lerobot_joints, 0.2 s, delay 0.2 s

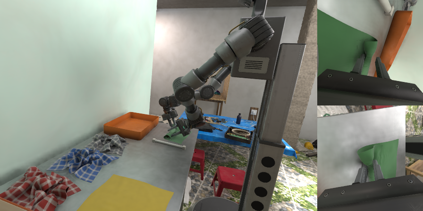R joints 29 -12 -15 46 23 -102 -96, 465 -109 23, -44 -1 -90, -90 -4 44, 19. L joints 50 0 -138 80 22 -84 28, 444 28 31, 81 3 -58, 58 2 81, 32. Torso joints 916. Base. Camera 143 1082 452, 35 -91 -21, -92 -38 8
{"right_j1.pos": 28.9, "right_j2.pos": -11.8, "right_j3.pos": -14.8, "right_j4.pos": 45.8, "right_j5.pos": 22.9, "right_j6.pos": -102.3, "right_j7.pos": -96.5, "right_grip.pos": 17, "left_j1.pos": 49.6, "left_j2.pos": 0.1, "left_j3.pos": -138.2, "left_j4.pos": 80.5, "left_j5.pos": 21.8, "left_j6.pos": -84.5, "left_j7.pos": 28.0, "left_grip.pos": 29, "t1.pos": 915.8, "forward.pos": 0.0, "left.pos": 0.0, "turn_left.pos": 0.0}

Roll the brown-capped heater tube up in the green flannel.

{"right_j1.pos": 28.9, "right_j2.pos": -11.8, "right_j3.pos": -14.7, "right_j4.pos": 45.8, "right_j5.pos": 22.9, "right_j6.pos": -102.3, "right_j7.pos": -96.5, "right_grip.pos": 15, "left_j1.pos": 49.1, "left_j2.pos": 2.1, "left_j3.pos": -134.5, "left_j4.pos": 83.7, "left_j5.pos": 20.2, "left_j6.pos": -84.4, "left_j7.pos": 25.8, "left_grip.pos": 29, "t1.pos": 915.9, "forward.pos": 0.0, "left.pos": 0.0, "turn_left.pos": 0.0}
